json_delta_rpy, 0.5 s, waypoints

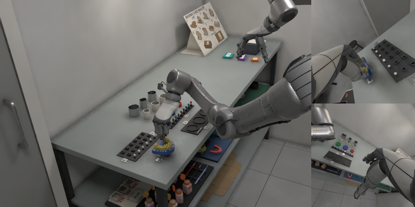R 515 -249 308, 0 0 -100, 100 0 0, 104, tips 9 -10 133, 25 112 135, 7 113 135, -11 113 131. L 672 148 71, 0 0 -100, 17 -99 0, 2, tips 16 -37 134, 17 -63 135, 7 -48 70, -11 -45 62. Base. Camera -137 938 843, 64 -60 -48, -72 -69 -8

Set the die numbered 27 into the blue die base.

{"right": {"position": {"x": 0.1, "y": 0.1, "z": 0.0}, "rotation": {"roll": -0.1, "pitch": 0.0, "yaw": 0.0}}, "left": {"position": {"x": -2.3, "y": -0.6, "z": -5.7}, "rotation": {"roll": 1.1, "pitch": 0.3, "yaw": 0.7}, "grip": 0.00, "thumb": {"thumb_x": 0.0, "thumb_y": -7.1, "thumb_z": -2.0}, "index": {"index_x": 0.7, "index_y": 6.8, "index_z": -2.2}, "middle": {"middle_x": -0.1, "middle_y": 0.1, "middle_z": -0.2}, "ring": {"ring_x": 0.0, "ring_y": 0.0, "ring_z": -0.1}}, "base": {"forward": 0.0, "left": 0.1, "turn_left": 0.0}}
